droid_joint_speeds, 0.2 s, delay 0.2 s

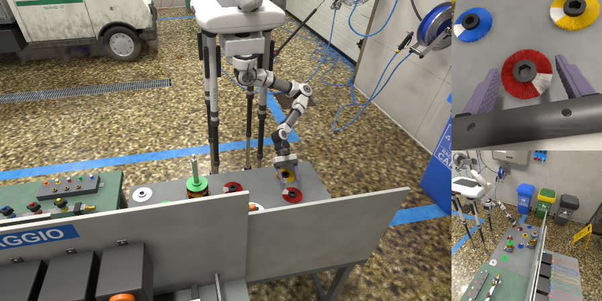R joints -89 69 117 127 -11 -52 115, 725 103 83, 79 1 -62, 2 -100 0, 72. Torso joints 669. Base. Camera 1588 -380 1079, -75 15 -65, 21 98 -2

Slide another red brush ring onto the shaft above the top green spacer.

[0.02, 0.00, 0.00, -0.01, 0.00, 0.01, 0.01, 0.34, 0.000, 0.000, 0.000, 0.00]
